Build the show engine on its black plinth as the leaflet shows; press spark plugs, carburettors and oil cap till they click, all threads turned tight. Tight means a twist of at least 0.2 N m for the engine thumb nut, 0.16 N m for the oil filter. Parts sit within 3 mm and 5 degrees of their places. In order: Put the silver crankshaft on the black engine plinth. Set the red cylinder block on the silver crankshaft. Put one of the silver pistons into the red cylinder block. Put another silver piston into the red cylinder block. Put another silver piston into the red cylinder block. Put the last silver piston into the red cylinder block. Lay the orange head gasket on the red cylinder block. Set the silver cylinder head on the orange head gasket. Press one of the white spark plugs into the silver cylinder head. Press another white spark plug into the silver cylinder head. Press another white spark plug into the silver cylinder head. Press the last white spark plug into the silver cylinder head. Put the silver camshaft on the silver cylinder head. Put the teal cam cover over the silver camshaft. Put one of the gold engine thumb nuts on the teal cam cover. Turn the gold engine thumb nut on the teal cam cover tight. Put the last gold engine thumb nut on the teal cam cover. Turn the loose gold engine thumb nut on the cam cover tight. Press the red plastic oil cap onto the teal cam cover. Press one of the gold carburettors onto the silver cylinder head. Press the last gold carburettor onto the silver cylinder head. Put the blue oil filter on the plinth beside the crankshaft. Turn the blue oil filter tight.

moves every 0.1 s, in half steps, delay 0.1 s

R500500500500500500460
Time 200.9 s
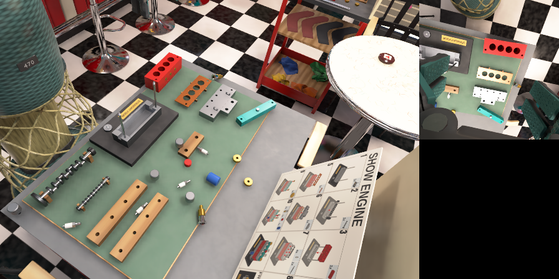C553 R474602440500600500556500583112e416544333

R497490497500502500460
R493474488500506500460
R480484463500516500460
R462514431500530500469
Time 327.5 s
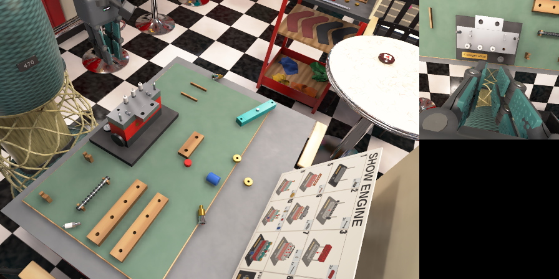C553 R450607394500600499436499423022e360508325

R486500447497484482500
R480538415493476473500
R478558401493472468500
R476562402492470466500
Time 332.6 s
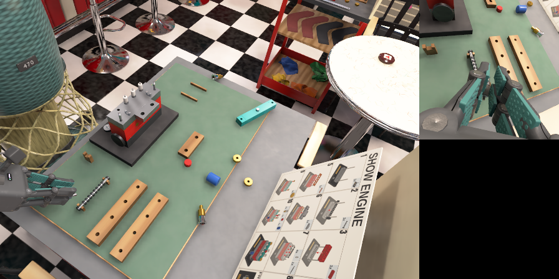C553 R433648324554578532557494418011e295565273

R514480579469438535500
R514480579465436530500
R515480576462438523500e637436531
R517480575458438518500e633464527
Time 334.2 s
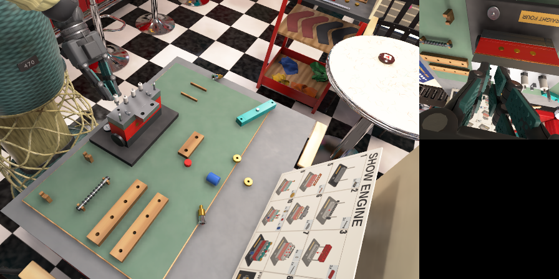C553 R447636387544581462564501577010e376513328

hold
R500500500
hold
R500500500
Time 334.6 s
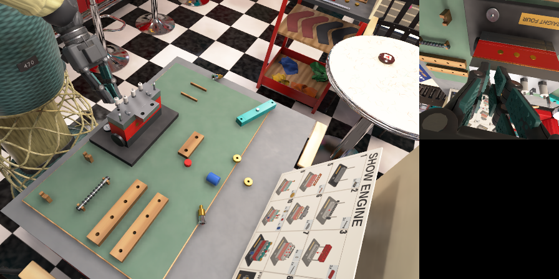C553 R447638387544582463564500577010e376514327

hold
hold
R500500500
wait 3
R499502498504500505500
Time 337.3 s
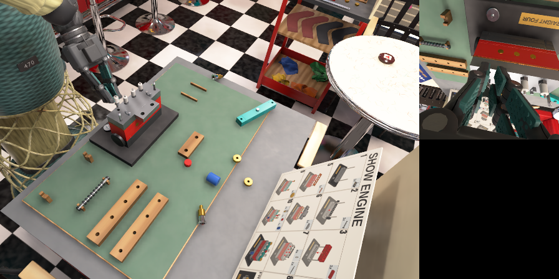C553 R447637387544582463564500577011e376513328

R500500500500500500500
hold
R502500499506500504500
R504500498511500511500
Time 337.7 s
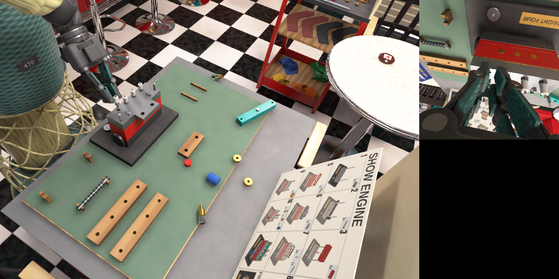C553 R447637387544582463564500577011e375514326

R505502496515500515500
R505502496519498518500
R505502496518500516500
R503502497514500512500
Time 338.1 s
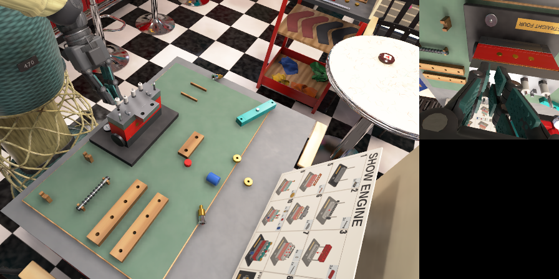C553 R448637386534590473564499577011e373519316

R503502501507500506500
R501500502503500503500
hold
hold
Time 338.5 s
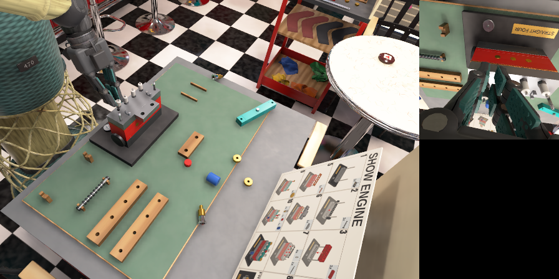C553 R449638386530593478564498577011e372521313

R499502498
R502506499
R502510499
R500514500
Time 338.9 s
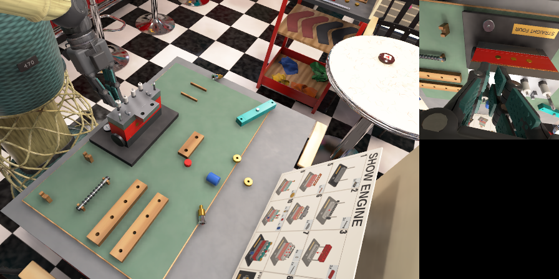C553 R449639385530593478564498576011e373522313

R498514501499500498500
R498520501
R500524500502500504500
R502526499
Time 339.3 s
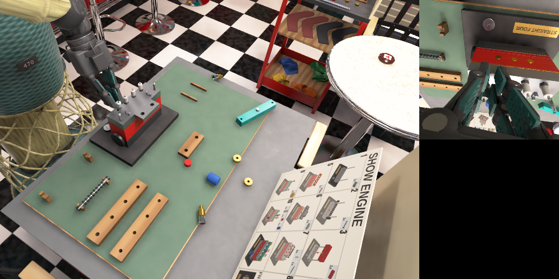C553 R449640385532592476564497576011e374521315

hold
hold
R500514500
R499508503
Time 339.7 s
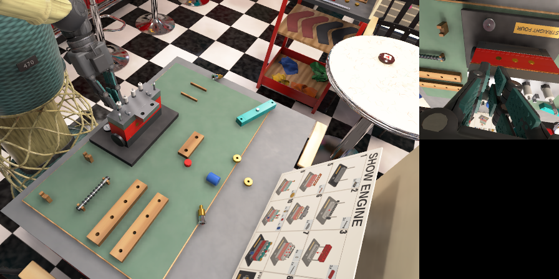C553 R449640385532592476564498576011e374521315

R499498503
R499488503
R501482502
R500482500
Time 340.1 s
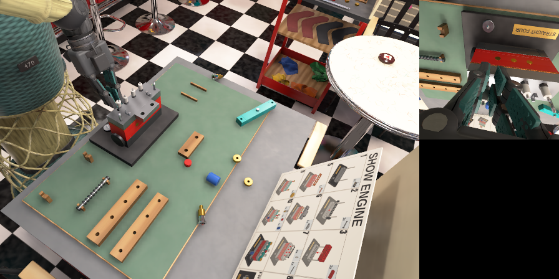C553 R449638385530593477564498576011e373521314

R500490500
hold
hold
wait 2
R501504502503500503500
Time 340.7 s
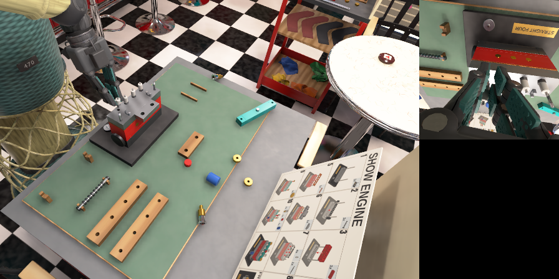C553 R449637385530593477564498576011e372521314

R503508501505500507500
R502510499506500508500
R503508501507500506500
R503504501504500505500
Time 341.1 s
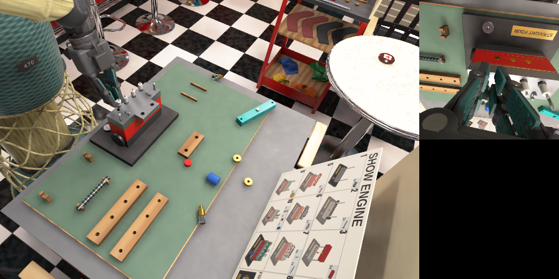C553 R449639385526595481565498576011e373524311

hold
R500500500500500500500
hold
R498500501499500498500
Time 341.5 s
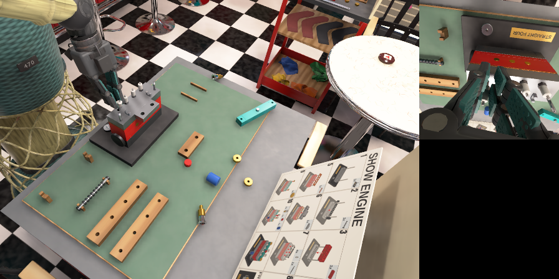C553 R449639385525595482565498576011e373524311

R496502502495500493500
R495504504488500488500
R493504505481500482500
R493506505480500478500
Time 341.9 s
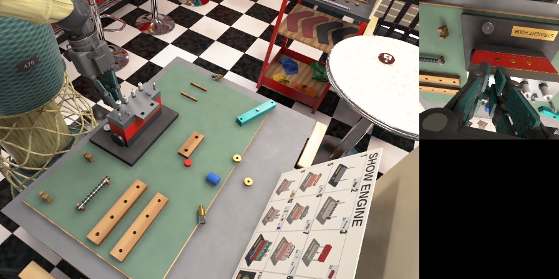C553 R449639386531592477564498576011e374520317

R493506505481500480500
R493504503485500485500
R496502502
R500500500498500496500
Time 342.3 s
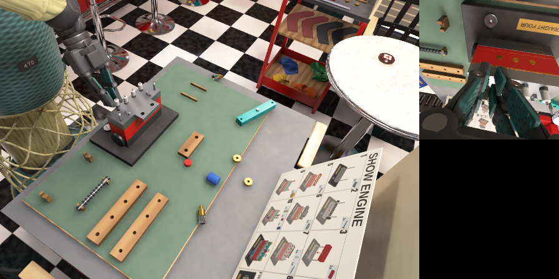C553 R447641387543584466564499577011e377515326

hold
R500500500
hold
R501504502499500503500
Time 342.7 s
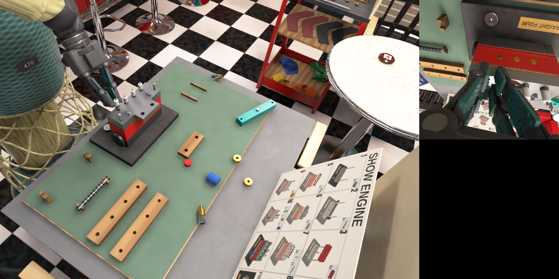C553 R447641386543583466564498577011e377515326

R500506500
R500508500
R500510500
R500512500
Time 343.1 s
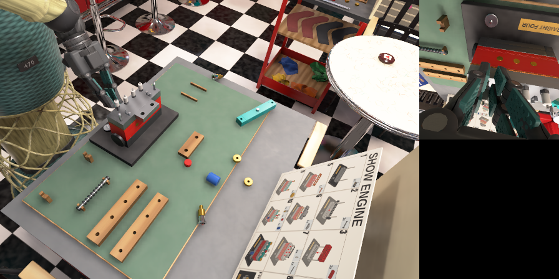C553 R447642386542584465564499577011e378515326

R501510502
hold
hold
hold
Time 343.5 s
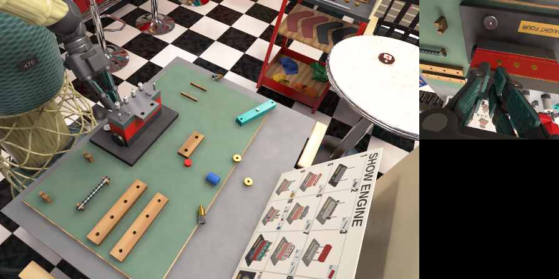C553 R447644387542584465564499577011e379516327

hold
R500500500500500500510
R500500500500500500508
hold
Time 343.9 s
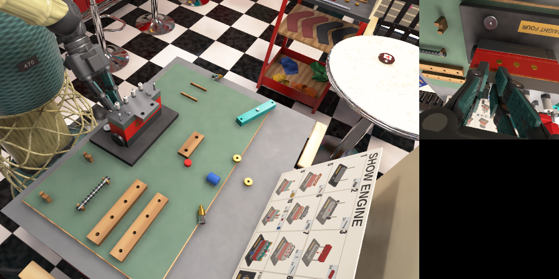C553 R447644386542584465564499577019e379516327

hold
hold
hold
R500486500
R501468502e476492490
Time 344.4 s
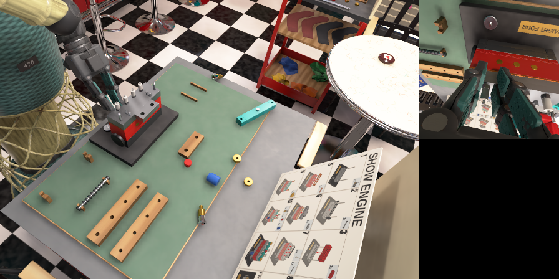C553 R447643386542584465564499577019e378515326

R501452502501500502500
R502448499506500508481
R506462498521494528500
R509480496535490546500
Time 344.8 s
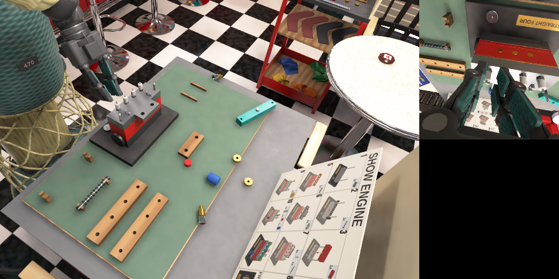C553 R447633387535589471563500578003e370516319

R515490494540488553500
R514496496538488549500
R509504501526492535500
R504512500515496520500
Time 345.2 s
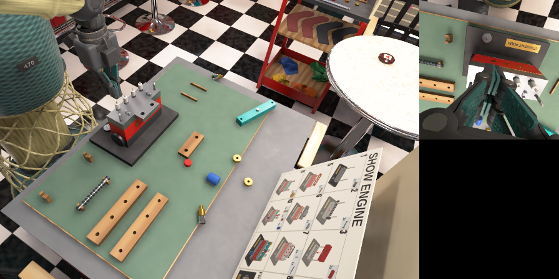C553 R450632386504600497557500582000e373532302

R501510502506498508500
hold
hold
R500508500
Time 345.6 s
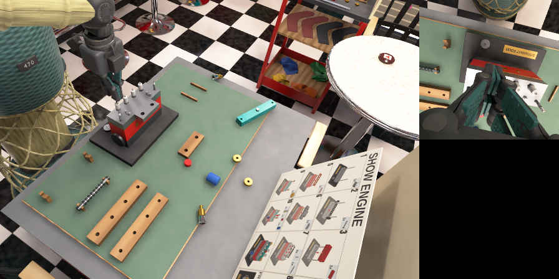C553 R450633386500600500556500583000e374535301

R500514500502498499500
R500516500
R500514500
R498518501
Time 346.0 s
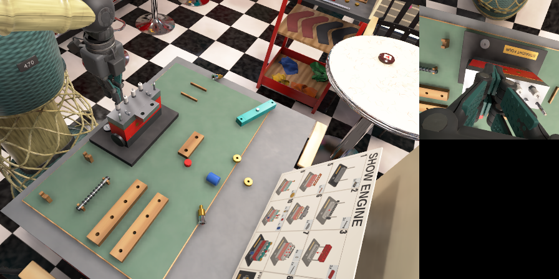C553 R450635386501600500555499583000e375536300

R500522500
R500522500
hold
hold
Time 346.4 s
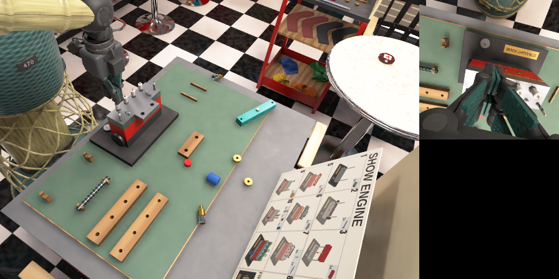C553 R450635386502600499555500583000e375535300

R500514500
R500506500
R500498500
R500492500
hold
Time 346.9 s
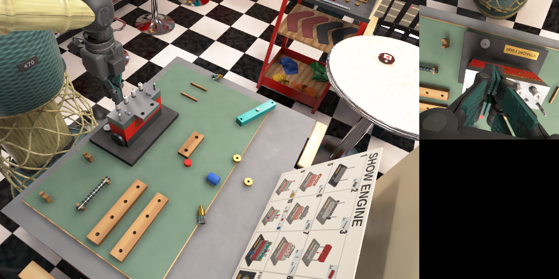C553 R450635386501600500555500583000e374536300

hold
hold
hold
R500480500500502500500
R497464493500508500535
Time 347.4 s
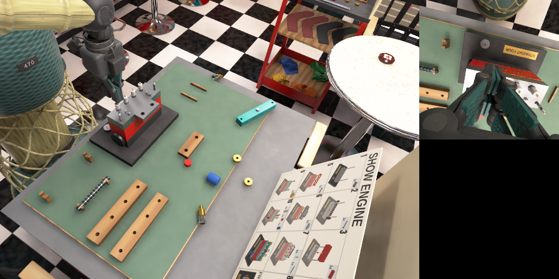C553 R450634386500600500555499583000e374535300

R492468460500534500500
R488484425500562500500
R484504400500580500500
R483520392500586500500
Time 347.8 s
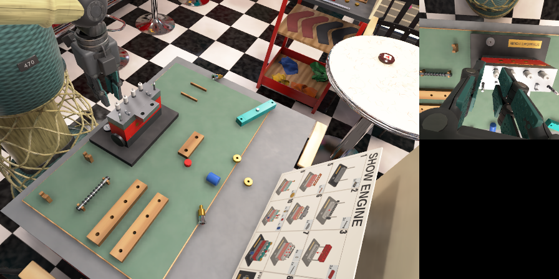C553 R448628374501600500579499561035e361533296

R484526394498588501500
R485528391498590501500e438492487
R484536396498586501500e448494489
R484548400498582501500e459500489
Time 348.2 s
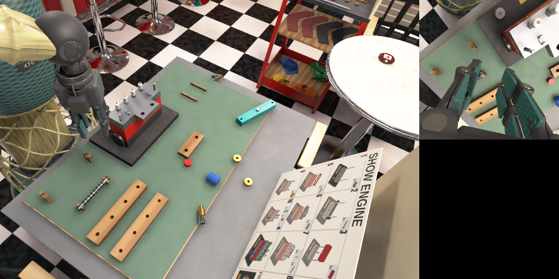C553 R445634351501600500600499499035e347533292

R487570417498568501500e480508489
R491586437498552501500
R494592461498534501500
R499586481498516501500
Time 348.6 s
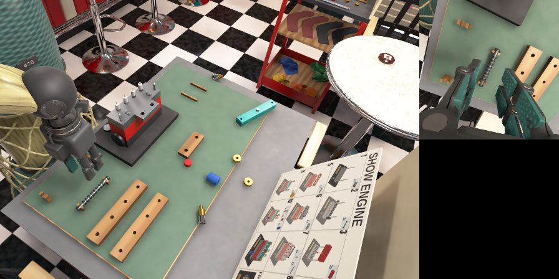C553 R442650334500600500589500454035e346536288

R500564496497506499500
R500538500
R499516503
hold
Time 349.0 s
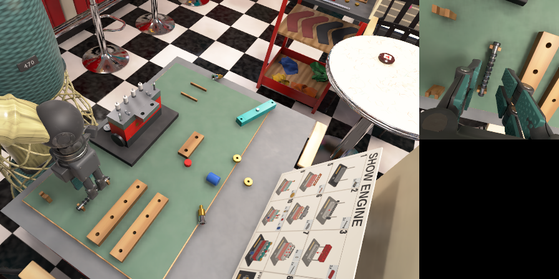C553 R442662332500600499587499450035e351539288

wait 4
R501500502
hold
hold
hold
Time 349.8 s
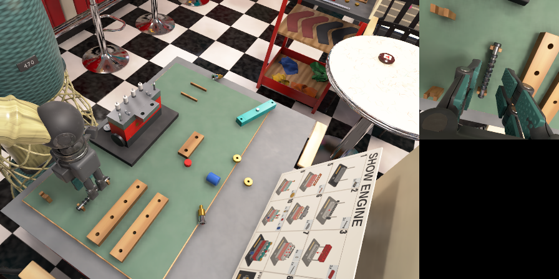C553 R442662333500600499587499450035e351539288

R500512500
R499526498
R499534498
R499532498
